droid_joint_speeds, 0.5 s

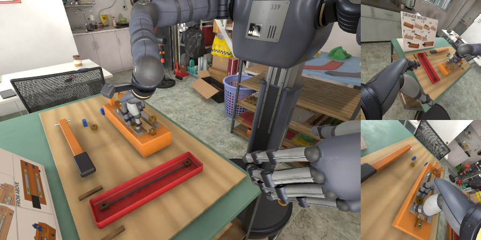R joints 87 14 -107 77 74 -105 152, 564 -134 98, 0 0 -100, 4 -100 0, 23, tips 15 26 125, 24 65 126, 6 64 125, -10 43 56, -22 42 51. L joints 34 50 -7 86 101 -89 20, 517 298 255, -36 -74 -57, -93 31 18, 96, tips 15 12 123, 21 -106 124, 4 -106 125, -13 -107 122, -28 -104 102. Torso joints 731. Base. Camera 766 371 441, -51 -67 -54, -78 63 -3

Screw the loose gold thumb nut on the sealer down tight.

[0.27, 0.48, -0.32, 0.86, -0.72, 0.92, -1.23, 0.70, 0.000, -0.002, 0.000, 0.000, 0.005, -0.002, 0.000, 0.006, -0.001, 0.001, -0.003, 0.011, 0.001, -0.004, 0.010, 0.03, 0.01, 0.00, 0.00, 0.01, -0.02, 0.03, 0.00, 0.000, 0.000, 0.000, 0.000, 0.000, 0.000, 0.000, 0.000, 0.000, 0.000, 0.000, 0.000, 0.000, 0.000, 0.000, -0.014, 0.000, 0.000, 0.000]
